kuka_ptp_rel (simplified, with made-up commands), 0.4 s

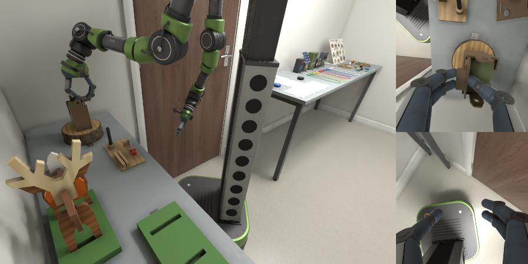R joints 40 -9 35 55 -59 4, 230 -202 651, 32 5 -95, -7 -99 -7, 70, tips 0 -44 145, 12 43 146, -12 43 146. L joints -17 13 83 -34 -78 -117, 572 131 976, -3 -1 -100, 71 70 -3, 14, tips 0 16 145, 12 -15 146, -12 -15 145. Torso joints 816. Base. Camera 49 871 1312, 5 -85 -52, -99 -9 5

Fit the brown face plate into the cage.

R: PTP_REL {A1 -0.12, A2 0.01, A3 0.01, A4 0.06, A5 0.04, A6 0.08}
R: GRIP(70.4)
L: PTP_REL {A1 0.03, A2 -0.24, A3 0.10, A4 -0.79, A5 0.86, A6 0.37}
L: GRIP(1.9)
L: SET_thumb({thumb_x 0.0, thumb_y 23.8, thumb_z 10.6})
L: SET_index({index_x 0.0, index_y -21.6, index_z 9.5})
L: SET_middle({middle_x 0.0, middle_y -21.6, middle_z 9.5})
